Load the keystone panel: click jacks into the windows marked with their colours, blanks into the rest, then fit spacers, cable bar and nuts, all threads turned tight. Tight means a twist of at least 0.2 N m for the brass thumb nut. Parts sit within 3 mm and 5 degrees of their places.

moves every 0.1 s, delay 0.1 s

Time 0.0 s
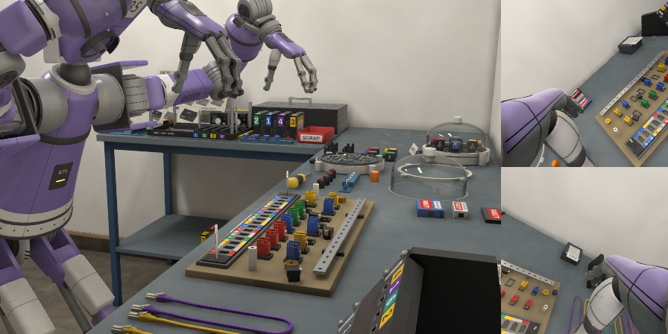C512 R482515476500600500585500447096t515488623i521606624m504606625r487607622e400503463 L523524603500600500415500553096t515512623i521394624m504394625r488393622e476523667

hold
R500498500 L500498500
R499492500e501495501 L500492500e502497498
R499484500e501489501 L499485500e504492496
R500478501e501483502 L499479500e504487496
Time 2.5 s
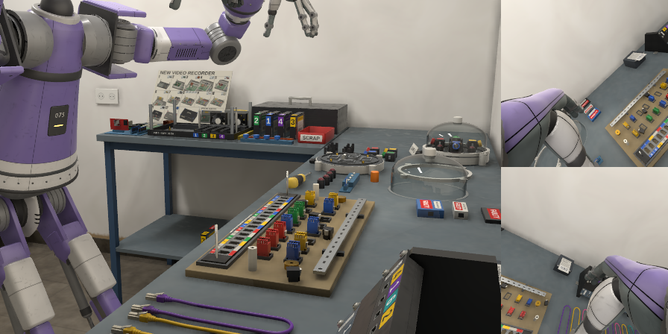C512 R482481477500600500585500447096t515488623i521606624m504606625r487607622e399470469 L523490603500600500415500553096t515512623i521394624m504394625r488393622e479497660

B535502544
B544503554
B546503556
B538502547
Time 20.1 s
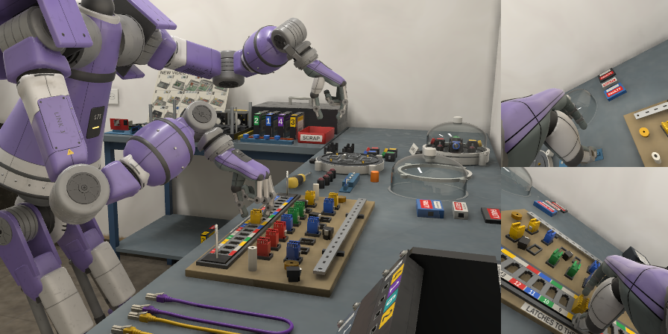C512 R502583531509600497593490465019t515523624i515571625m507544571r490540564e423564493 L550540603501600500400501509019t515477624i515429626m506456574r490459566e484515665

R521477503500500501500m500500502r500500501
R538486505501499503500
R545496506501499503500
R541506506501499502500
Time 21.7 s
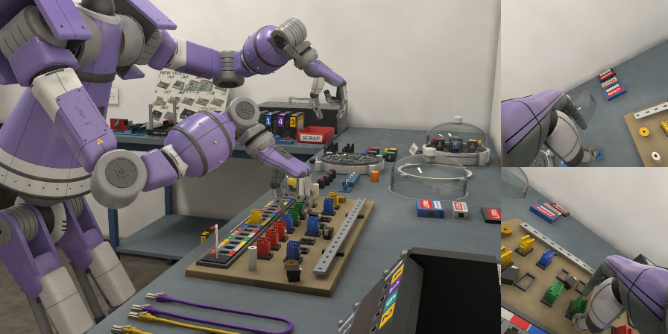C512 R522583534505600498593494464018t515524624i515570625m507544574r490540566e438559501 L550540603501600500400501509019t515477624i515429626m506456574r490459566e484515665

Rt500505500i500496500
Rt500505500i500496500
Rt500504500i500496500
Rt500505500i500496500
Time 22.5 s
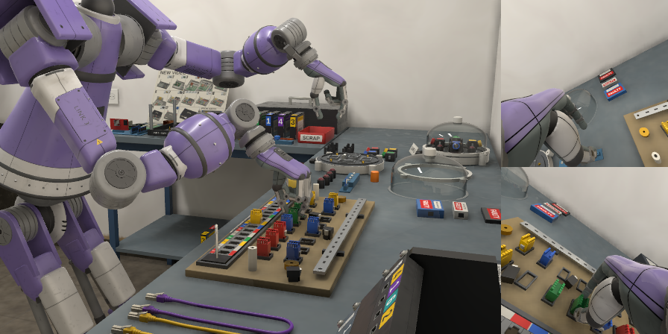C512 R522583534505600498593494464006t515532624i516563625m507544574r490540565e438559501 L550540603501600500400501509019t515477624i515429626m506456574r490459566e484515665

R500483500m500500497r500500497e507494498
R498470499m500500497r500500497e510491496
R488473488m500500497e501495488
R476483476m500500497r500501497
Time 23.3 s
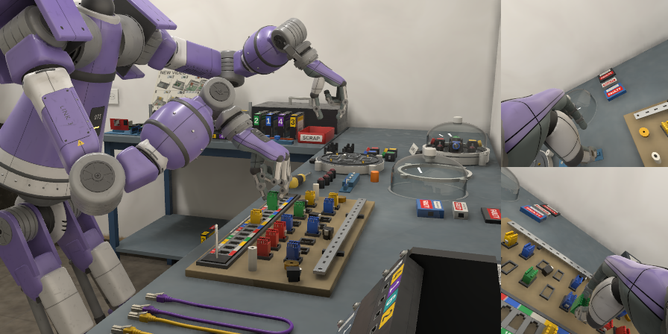C512 R508571521506600498593494464005t515534624i515563625m507544566r490541558e430559489 L550540603501600500400501509019t515477624i515429626m506456574r490459566e484515665

R468509469e460496471
R479515480
R489519489m500501499r500501499
R497519497
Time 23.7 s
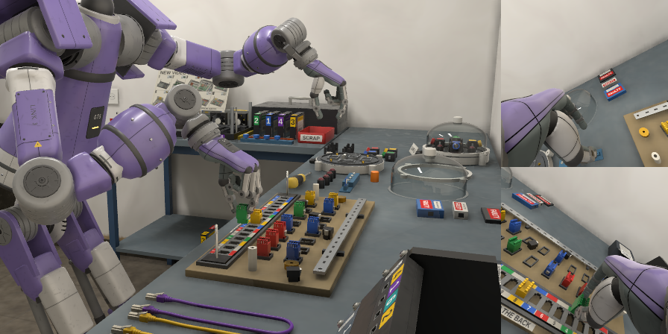C512 R495575508506600498593494465005t515534624i515563625m507544564r490542556e412558477 L550540603501600500400501509019t515477624i515429626m506456574r490459566e484515665

R500512500
R501504500
hold
hold
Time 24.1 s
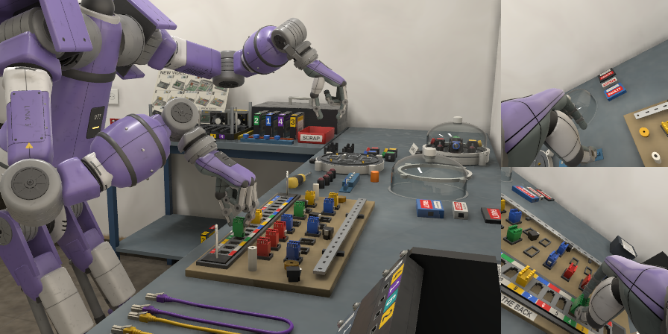C512 R494580507505600498593494464005t515534624i515563625m507545563r490543555e409559477 L550540603501600500400501509019t515477624i515429626m506456574r490459566e484515665

R499500500500499499500
R498501500500499497500
R498503500
R499504500
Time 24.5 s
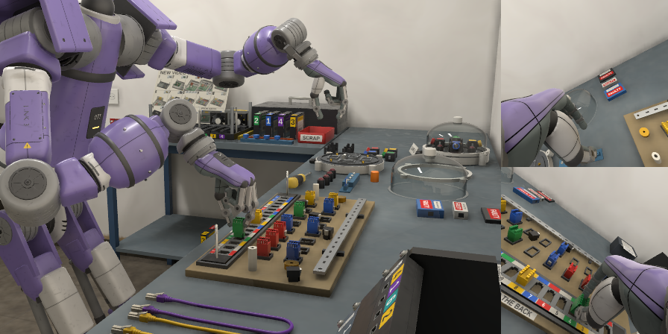C512 R494580507507600498594492465005t515534624i515563625m507545563r490543555e407559476 L550540603501600500400501509019t515477624i515429626m506456574r490459566e484515665

R501506500
R501508500
R500512500
R500516500
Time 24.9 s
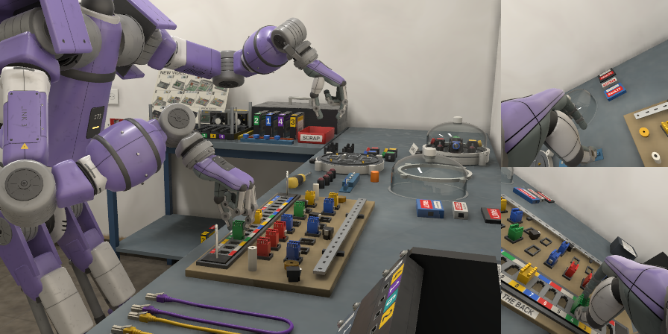C512 R494582507508600498593492465005t515533624i515563625m507545563r490543555e406559477 L550540603501600500400501509019t515477624i515429626m506456574r490459566e484515665

R500516500
R500512499
R500504500
R500499500
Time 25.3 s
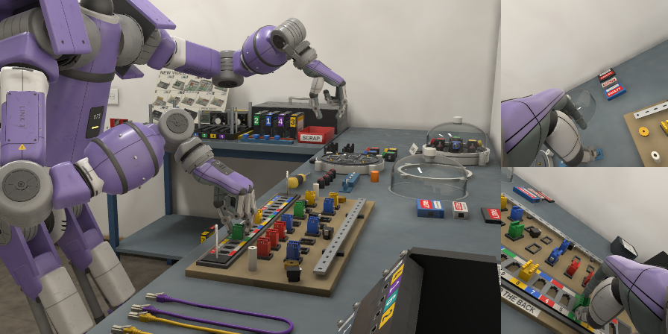C512 R494584507509600498593491465005t514534624i515563625m507545563r490543555e405559477 L549540603501600500400501509019t515477624i515429626m506456574r490459566e484515665

R500498500
hold
hold
hold
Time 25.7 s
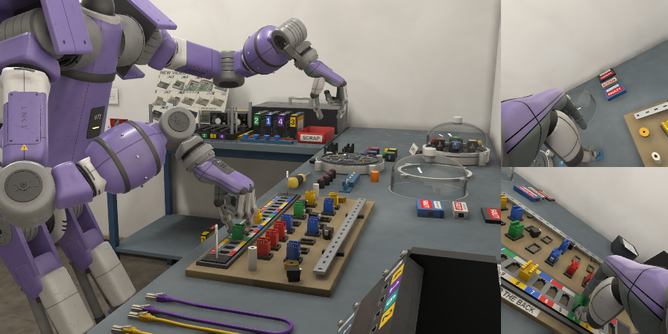C512 R494583507508600498593492465005t515534624i515563625m507545563r490543555e406560477 L550541603501600500400501509019t515477624i515429626m506456574r490459566e484515665

Rt503525490i504476490 L500501497
R500497500t501509498i501491498 L499501494500501500500
R500488500t500499500i500501500 L499502490500502500500
R500477498t500499500i500501500 L498503487500502500500
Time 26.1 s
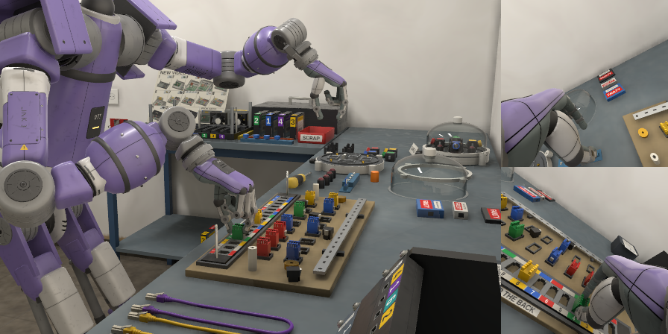C512 R493583507508600498593492465006t514533624i515563625m507545563r490543555e406559477 L550541602501600500400501509019t515477624i515429626m506456574r490459566e484516664

R501469489500501500500t500499499i500502499 L498503484500502500500
R501466478500503501500t500494500i500505500m500500502r500499502 L497505480500503499500
R501464467500505502500t500491500i500507500m500498504r500498506e512482481 L497512474500504499500
R502460459501506502500i500504501m499500506r500498508 L496520468500505499500
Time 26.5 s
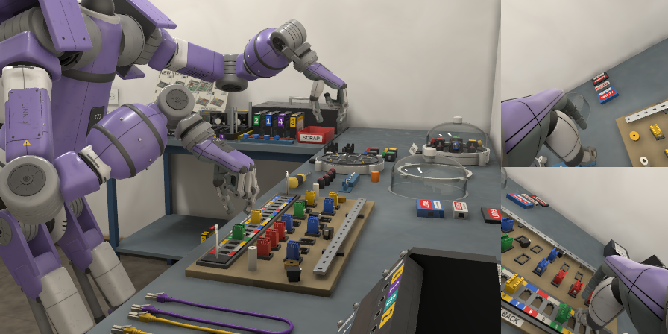C512 R494571502508600498593492463010t514530624i515566625m507545563r490543556e410556474 L549542595501600500401501513019t515477624i515429626m506456574r490459566e487518660

R502458453501506502500m499500506r500498506 L496526462500506499500
R502460450500506503500m500500506r500499505 L496529459499507499500
R502462447500507502500m500499504 L495534456499507498500
R503467449501507502500m500499503 L494537456500507498500
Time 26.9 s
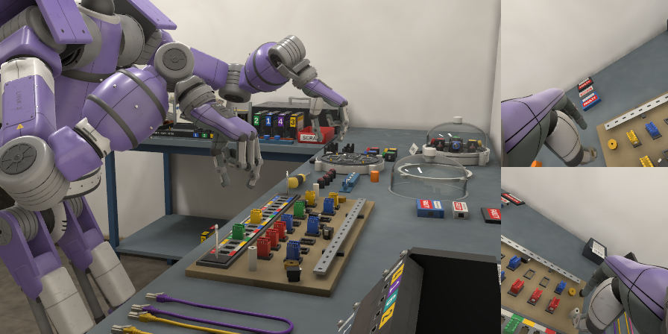C512 R494553482504600498589495455019t514523624i515570626m506544571r490540564e414546464 L547553579502600499402502522019t515477624i515429626m506456574r490459566e490526650

R502473451501507502500m500500502 L493540455500508498500e503520472
R502481454501506502500 L495539457499507498500
R502490461500505501500 L496536467499505499500
R502497468500504501500 L497532477499504499500
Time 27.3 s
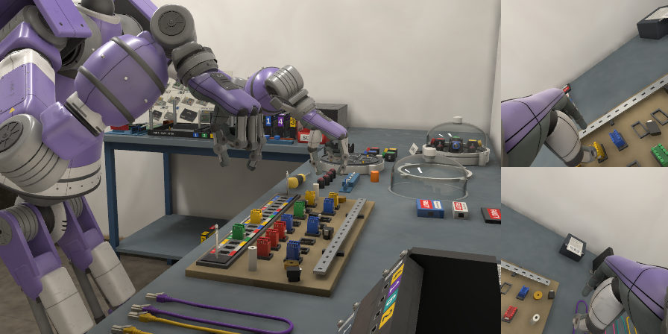C512 R495541461501600500584499446019t514523624i515570626m506543574r490540566e416538458 L545569559505600499405505532019t515477624i515429626m506456574r490459566e492535638

R501500483 L499517490
R500500494499501500500 L499506497
hold
hold
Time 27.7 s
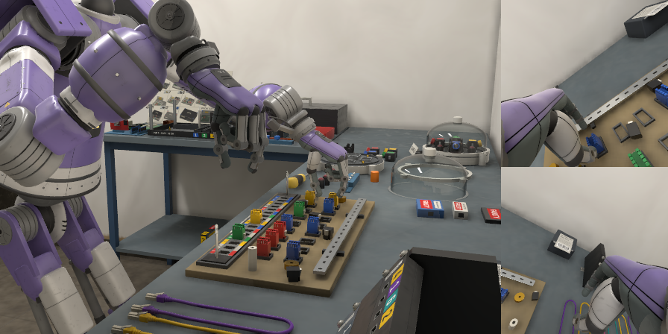C512 R496540452500600500582500443019t514523624i515570626m507544574r490540566e415535456 L544578553506600498407506536019t515477624i515429626m506456574r490459566e490539633

L501506501500499500500
L501511500500498501500
L500512500
L500509500
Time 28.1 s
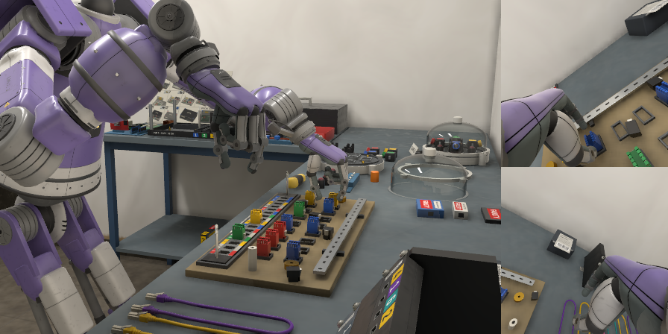C512 R495540452500600499582500443019t514523624i515570626m507544574r490540566e415536456 L544580553505600498406505534019t515477624i515429626m506456574r490459566e490540633

hold
L500502500
hold
Lt500495500i500506500
hold
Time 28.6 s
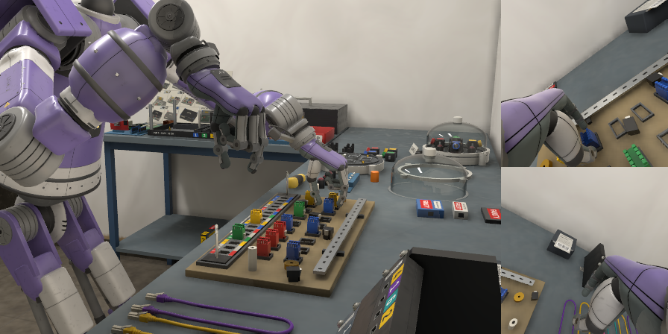C512 R495540452500600499582500443019t514523624i515570626m507544574r490540566e415536456 L544583553505600498406505534019t515477624i515429626m506456574r490459566e489541633

Li500506500
Lt500496500i500506500
Lt500496500i500506500
Li501507500
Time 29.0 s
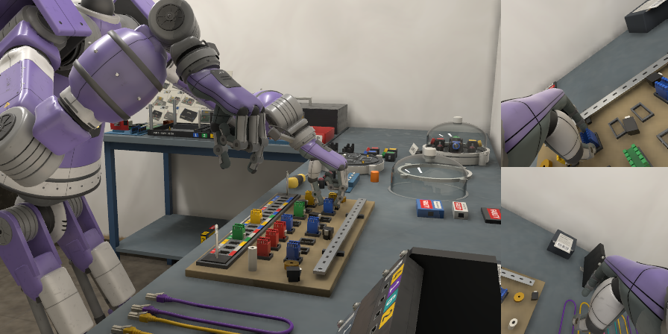C512 R495540452500600499582500443019t514523624i515570626m507544574r490540566e415536456 L544583553505600498406505534010t515471624i515436626m506456574r490459566e489541633

Lt500494498i501508497
Lt502481493i504520491m500500497r500500497
Lt504468486i506530484
Lt504466485i506531484m500500497r500500497
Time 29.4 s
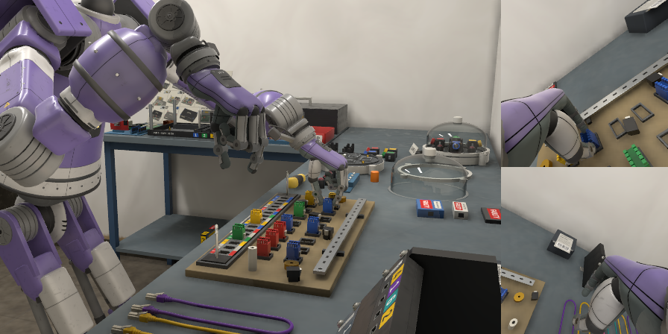C512 R495540452500600499582500443019t514523624i515570626m507544574r490540566e415536456 L544583553505600498406505534008t515471624i516440625m506456574r490459565e489541633

L500492500m500500497r500500497
L500478500m500500497
L495471505i506531484m500500497r500500497e506488507
L485476513m500500497r500500497e501490517
